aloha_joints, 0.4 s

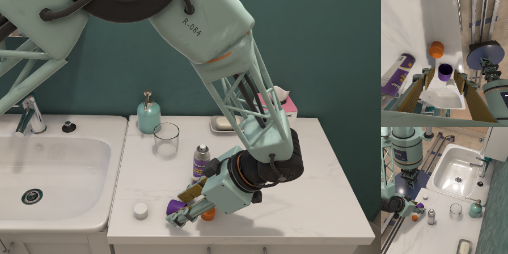R joints -22 52 97 28 61 -156, 604 384 40, -55 23 -81, -38 -93 0, 66. Torso joints 154. Camera 596 -148 765, 3 76 -64, 100 -2 3
[-0.385, 0.910, 1.696, 0.492, 1.072, -2.729, 0.38, 0.154]

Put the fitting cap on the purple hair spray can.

[-0.479, 0.787, 1.861, 0.365, 0.749, -2.581, 0.38, 0.154]
